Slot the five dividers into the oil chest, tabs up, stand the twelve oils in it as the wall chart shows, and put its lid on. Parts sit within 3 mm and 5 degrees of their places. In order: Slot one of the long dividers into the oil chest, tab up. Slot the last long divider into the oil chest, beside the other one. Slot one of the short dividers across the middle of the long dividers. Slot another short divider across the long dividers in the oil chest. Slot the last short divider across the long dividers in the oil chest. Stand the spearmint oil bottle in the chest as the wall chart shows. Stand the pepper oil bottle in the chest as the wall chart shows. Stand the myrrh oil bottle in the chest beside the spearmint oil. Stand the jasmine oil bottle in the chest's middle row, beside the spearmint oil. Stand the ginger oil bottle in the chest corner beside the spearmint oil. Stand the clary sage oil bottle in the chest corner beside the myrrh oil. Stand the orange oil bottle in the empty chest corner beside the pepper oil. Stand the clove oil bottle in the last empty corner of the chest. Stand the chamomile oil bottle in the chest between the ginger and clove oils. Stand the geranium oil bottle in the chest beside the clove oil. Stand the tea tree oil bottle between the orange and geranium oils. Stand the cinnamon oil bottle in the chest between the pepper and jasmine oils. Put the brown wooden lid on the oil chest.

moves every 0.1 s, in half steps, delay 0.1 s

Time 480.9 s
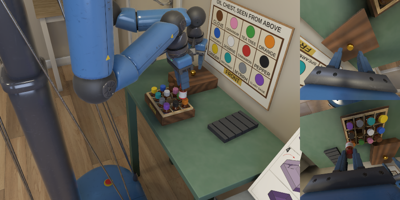C536 R527627450520598507462501593021e469580380 L546640506508598519408500538046e462576490

R462536541
R487534515
R497522503
hold
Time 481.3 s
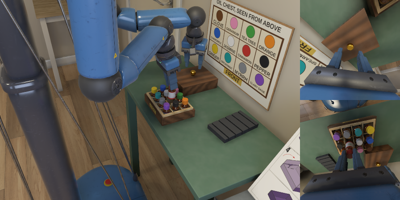C536 R520635457519598508462500593021e472580382 L546640506508598519408500538046e462576490

R498500499
hold
L500502500
R498508499 L500510500
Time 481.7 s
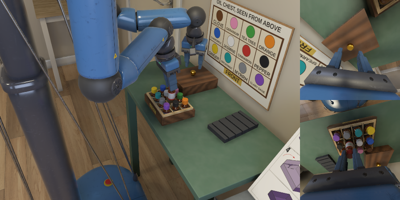C536 R520635457519598508462500593021e472580381 L546640506508598519408500538046e462576490

R498518499 L497516501
R500532500 L497522501
R500542500 L500526500
R500544500 L502524501
